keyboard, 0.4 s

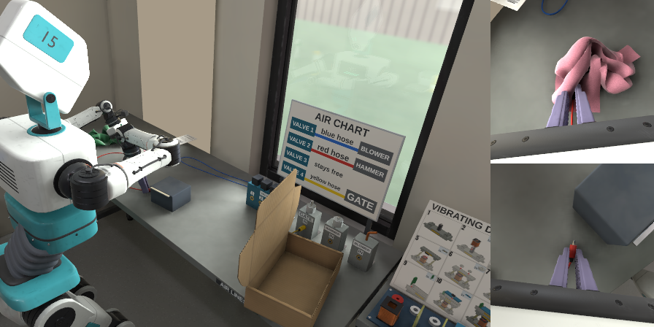R -352 853 1334, 25 97 1, 6 0 -100, 13. L -478 852 1646, 52 85 -7, -12 0 -99, 13. Base. Camera 1669, 4 47 88, 100 -8 0

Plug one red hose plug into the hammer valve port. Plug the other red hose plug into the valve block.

R> r26 x13 L> a5 r12 q3 l1 x13
